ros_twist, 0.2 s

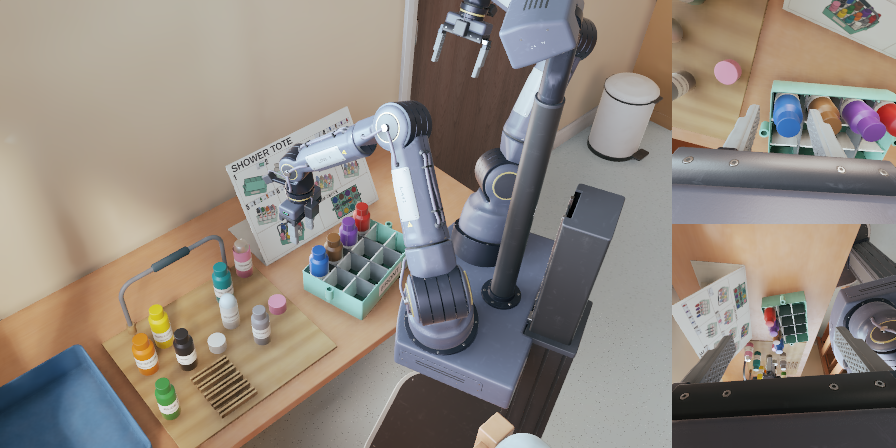R 279 -443 470, 8 38 -92, -98 21 0, 110. L 475 30 196, 0 0 -100, -13 -99 0, 52. Base. Camera -168 1067 1412, 33 -63 -70, -89 -46 0

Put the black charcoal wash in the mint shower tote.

right_twist: {linear: {x: 0.000, y: 0.000, z: 0.000}, angular: {x: 0.00, y: 0.00, z: 0.00}}
right_gripper: {position: 0.110}
left_twist: {linear: {x: 0.090, y: 0.256, z: -0.007}, angular: {x: 0.00, y: 0.00, z: 0.00}}
left_gripper: {position: 0.052}
cmd_vel: {linear: {x: 0.000, y: 0.000}, angular: {z: 0.00}}
